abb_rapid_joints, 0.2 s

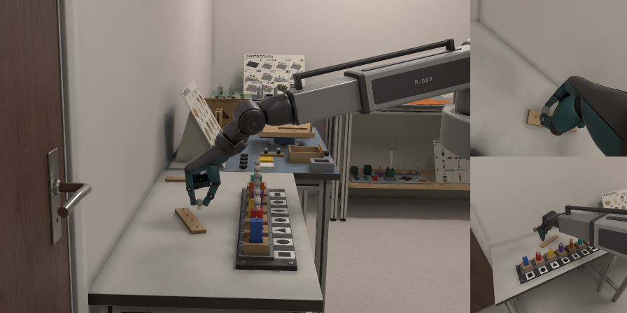R joints -13 78 140 -12 -42 20, 751 153 81, 0 0 -100, 100 -1 0, 0, tips 15 36 121, 15 64 122, 7 32 77, -8 29 70, -16 30 60. Torso joints 693. Base. Camera 626 1568 504, 3 -98 -22, -100 -3 2
MoveAbsJ [-13.2,77.7,140.0,-12.1,-42.0,20.0], vmax, fine, tool0;
g_MoveTo 0.0;
Set_thumb [15.4,35.6,121.4];
Set_index [15.5,64.1,122.3];
Set_middle [6.6,32.5,77.4];
Set_ring [-8.2,29.0,70.1];
Set_little [-16.5,29.7,60.2];
Set_torso [692.9];
Set_base [0.0,0.0,0.0];

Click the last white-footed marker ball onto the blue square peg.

MoveAbsJ [-17.0,81.2,114.3,-14.3,-46.4,24.1], vmax, fine, tool0;
g_MoveTo 0.3;
Set_thumb [16.0,43.6,118.6];
Set_index [16.3,56.1,120.6];
Set_middle [6.6,31.5,73.4];
Set_ring [-8.2,28.0,66.1];
Set_little [-15.9,30.2,59.0];
Set_base [-0.1,0.0,0.0];
